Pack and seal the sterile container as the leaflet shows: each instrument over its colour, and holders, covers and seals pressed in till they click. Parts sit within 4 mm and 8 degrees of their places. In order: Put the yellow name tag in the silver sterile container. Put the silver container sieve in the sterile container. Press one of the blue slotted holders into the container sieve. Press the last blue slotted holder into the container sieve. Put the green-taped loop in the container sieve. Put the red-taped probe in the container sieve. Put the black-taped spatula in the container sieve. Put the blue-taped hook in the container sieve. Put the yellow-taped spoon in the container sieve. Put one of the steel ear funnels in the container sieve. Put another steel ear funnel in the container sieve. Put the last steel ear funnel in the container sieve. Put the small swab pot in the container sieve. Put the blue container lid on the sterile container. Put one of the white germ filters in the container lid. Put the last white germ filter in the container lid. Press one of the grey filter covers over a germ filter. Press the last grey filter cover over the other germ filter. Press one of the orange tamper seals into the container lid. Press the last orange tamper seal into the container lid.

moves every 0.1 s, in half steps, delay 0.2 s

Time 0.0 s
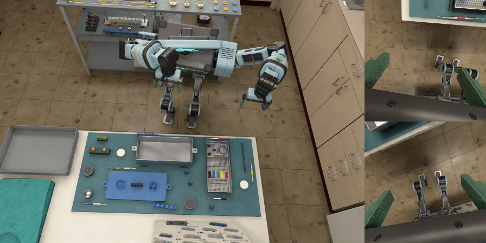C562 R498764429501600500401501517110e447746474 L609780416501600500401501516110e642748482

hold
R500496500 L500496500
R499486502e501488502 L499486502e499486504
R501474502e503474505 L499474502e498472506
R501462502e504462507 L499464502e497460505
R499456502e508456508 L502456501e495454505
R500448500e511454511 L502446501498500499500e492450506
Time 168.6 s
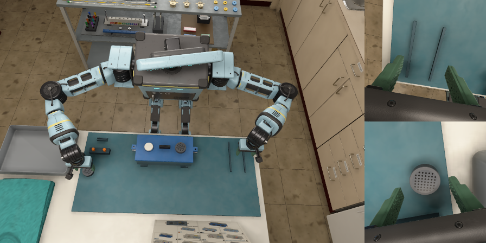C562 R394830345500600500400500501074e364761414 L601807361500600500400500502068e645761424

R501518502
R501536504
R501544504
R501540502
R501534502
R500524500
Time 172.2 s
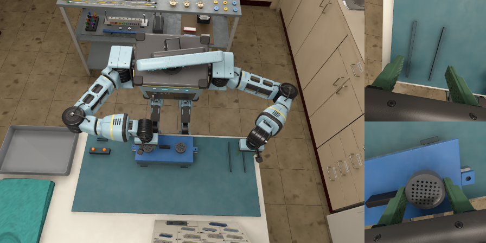C562 R474815370499600500400499502058e398758378 L601807361500600500400500502068e645761424

R500502500
R501508504510500501500
R501514511519500499500
R501516513523500500500
R499516510521500499500
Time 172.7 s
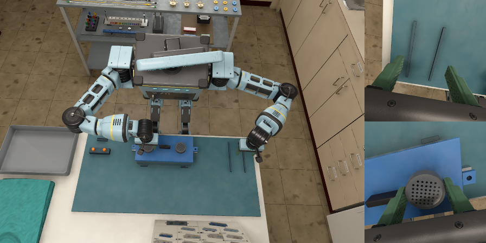C562 R474815370500600503400500502058e398759378 L601807361500600500400500502068e645761424

R500516506513500499500
R499518504
R500514506
R499506510
R502504509494500500500
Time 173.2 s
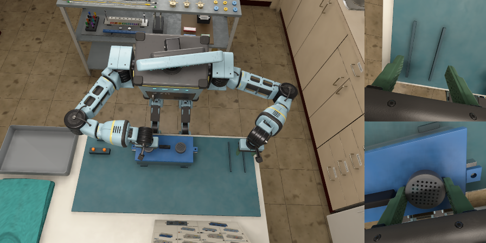C562 R474819373501599517400500502058e398763377 L601807361500600500400500502068e645761424

R503506505485500500500
R499508504483498502500
R497508503484498500500
R498508501488500499500e495494503
R501506498492500500500
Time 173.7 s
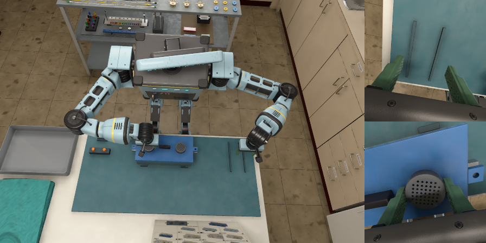C562 R474821374500600507400500501058e398763378 L601807361500600500400500502068e645761424

R501506498496500501500
hold
hold
R501512498
R501518498
R500524500
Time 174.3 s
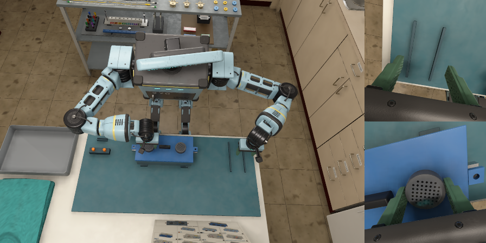C562 R474822374500600500400500501058e398762378 L601807361500600500400500502068e645761424

R500528500
R500528500
hold
R500520500
R500512500
R500508500
R500504500
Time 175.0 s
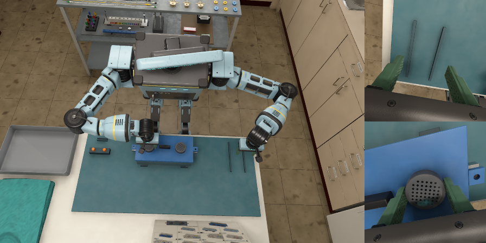C562 R474822374499600500400499501058e398762378 L601807362500600500400500502068e645761424

hold
hold
R500504500501500498510
hold
hold
hold
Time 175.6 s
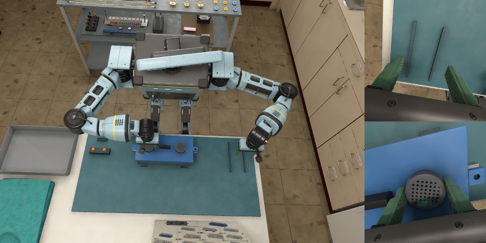C562 R474822374500600500400500501067e398762378 L601807361500600500400500502068e645761424

R500488500
R498468499
R488458499500500500462
R471464499
R449478499
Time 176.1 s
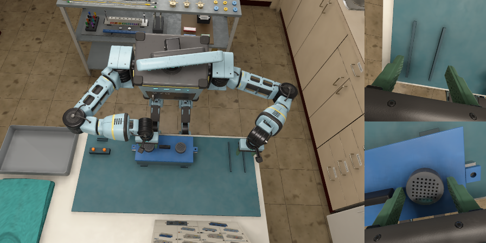C562 R474819374500600500400500501068e397761378 L601807361500600500400500502068e645761424

R426492499
R412504497e426496561
R405514498e421498572
R405520498499500502500
R405522498
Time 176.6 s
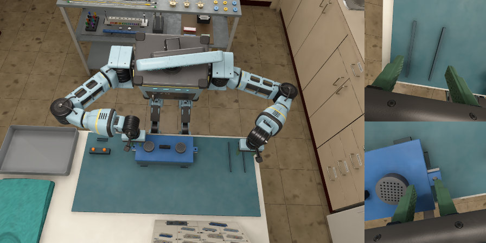C562 R456815373501600500400501501030e383758388 L601807361500600500400500502068e645761424

R405524498
R405524500
R403522497
R405522498
R416522498
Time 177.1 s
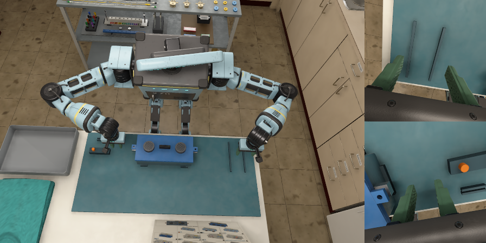C562 R430821373500600500400500501030e366760411 L601807361500600500400500502068e645761424

R432518499
R455510498
R480504499
hold
hold
